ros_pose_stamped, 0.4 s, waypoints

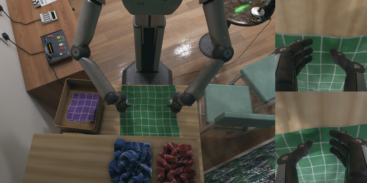R 509 -172 779, 0 0 -100, -100 2 0, 38, tips 0 -29 145, 23 27 147, 0 27 147, -23 27 147. L 506 162 778, -2 1 -100, 100 -3 -2, 38, tips 0 29 145, 23 -27 147, 0 -27 147, -23 -27 147. Base. Camera 873 -38 2008, -38 -3 -93, -2 100 -3
right_pose: {position: {x: 0.5088, y: -0.1718, z: 0.7786}, orientation: {x: 0.701, y: -0.713, z: 0.000, w: 0.003}}
right_gripper: {position: 0.0379}
right_thumb: {thumb_x: 0.0000, thumb_y: -0.0287, thumb_z: 0.1449}
right_index: {index_x: 0.0230, index_y: 0.0266, index_z: 0.1468}
right_middle: {middle_x: 0.0000, middle_y: 0.0268, middle_z: 0.1469}
right_ring: {ring_x: -0.0230, ring_y: 0.0272, ring_z: 0.1466}
left_pose: {position: {x: 0.5064, y: 0.1622, z: 0.7785}, orientation: {x: -0.718, y: -0.696, z: 0.005, w: 0.010}}
left_gripper: {position: 0.0376}
left_thumb: {thumb_x: 0.0000, thumb_y: 0.0286, thumb_z: 0.1451}
left_index: {index_x: 0.0230, index_y: -0.0270, index_z: 0.1466}
left_middle: {middle_x: 0.0000, middle_y: -0.0267, middle_z: 0.1465}
left_ring: {ring_x: -0.0230, ring_y: -0.0273, ring_z: 0.1466}
base: {forward: 0.0000, left: 0.0000, turn_left: 0.000}

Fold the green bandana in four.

right_pose: {position: {x: 0.5090, y: -0.1719, z: 0.7582}, orientation: {x: 0.701, y: -0.713, z: -0.001, w: 0.003}}
right_gripper: {position: 0.0380}
right_thumb: {thumb_x: 0.0000, thumb_y: -0.0292, thumb_z: 0.1450}
right_index: {index_x: 0.0230, index_y: 0.0270, index_z: 0.1470}
right_ring: {ring_x: -0.0230, ring_y: 0.0266, ring_z: 0.1466}
left_pose: {position: {x: 0.5063, y: 0.1620, z: 0.7579}, orientation: {x: -0.718, y: -0.696, z: 0.006, w: 0.010}}
left_gripper: {position: 0.0380}
left_thumb: {thumb_x: 0.0000, thumb_y: 0.0291, thumb_z: 0.1454}
left_index: {index_x: 0.0230, index_y: -0.0262, index_z: 0.1465}
left_ring: {ring_x: -0.0230, ring_y: -0.0274, ring_z: 0.1465}
